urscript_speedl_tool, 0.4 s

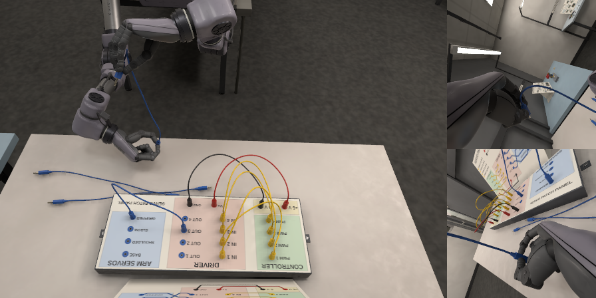R -168 759 594, 92 16 37, 26 46 -85, 0, tips 16 35 108, 22 55 109, 5 45 63, -12 43 56, -28 40 51. L -194 413 529, -52 69 -50, 84 52 -15, 3, tips 15 -39 124, 22 -59 126, 5 -53 125, -11 -50 122, -29 -52 110. Base. Camera 839, 3 79 61, 100 -4 0

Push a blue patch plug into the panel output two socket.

speedl(in_tool([-0.004, 0.004, 0.007, 0.01, 0.01, 0.01]), a=5) # right
rq_move(250) # right
set_thumb([-0.006, -0.031, 0.013]) # right
set_index([0.003, 0.036, 0.026]) # right
set_middle([0.000, 0.000, 0.000]) # right
set_ring([0.000, 0.000, 0.000]) # right
set_little([0.000, 0.000, 0.000]) # right
speedl(in_tool([-0.003, -0.010, 0.001, 0.00, -0.01, 0.02]), a=5) # left
rq_move(255) # left
set_thumb([-0.001, 0.016, 0.010]) # left
set_index([0.000, -0.009, 0.003]) # left
set_middle([0.000, -0.004, 0.002]) # left
set_ring([0.000, 0.000, 0.000]) # left
set_little([0.000, 0.000, 0.000]) # left
set_base([0.000, 0.000, 0.000])
